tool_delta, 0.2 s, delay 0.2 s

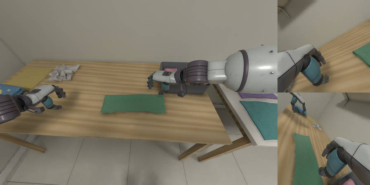R 100 451 422, -12 97 20, -77 -21 61, 45, tips 21 25 153, 30 91 155, 6 91 154. L -438 468 348, -1 97 26, 9 26 -96, 44, tips 21 -26 153, 30 -90 155, 6 -91 154. Base. Head 0 49. Camera 1395, 0 75 66, 100 0 0

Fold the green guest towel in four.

R548563519507508474499t500500500i500500500 L500500500500500500501t500500500m500500500 B500500500
